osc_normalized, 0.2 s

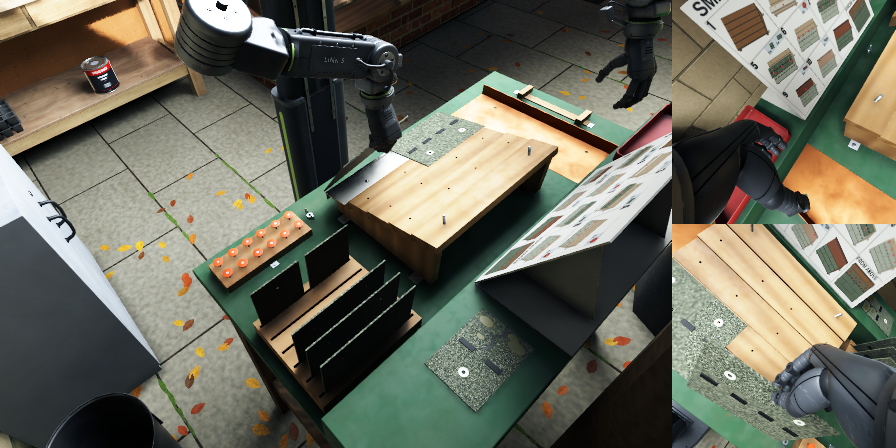R 347 -152 1003, -51 0 -86, 86 0 -51, 0, tips 13 33 104, 20 42 105, 5 44 105, -8 36 47, -18 35 43. L 616 280 1037, -34 0 -94, -88 34 32, 60, tips 12 -3 105, 18 -75 105, 3 -76 105, -10 -76 102, -23 -76 91. Base. Camera 892 -677 1625, -53 38 -76, 65 75 -8

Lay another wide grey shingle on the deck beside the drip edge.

[0.026, 0.001, -0.021, -0.025, -0.003, -0.062, 1.00, 0.000, 0.000, 0.000, 0.000, 0.000, 0.000, 0.000, 0.000, 0.000, 0.000, 0.000, 0.000, 0.000, 0.000, 0.000, 0.000, 0.000, 0.000, 0.000, 0.000, 0.000, -0.49, 0.000, 0.000, 0.000, 0.000, 0.000, 0.000, 0.000, 0.000, 0.000, 0.000, 0.000, 0.000, 0.000, 0.000, 0.000, 0.000, 0.000, 0.000]
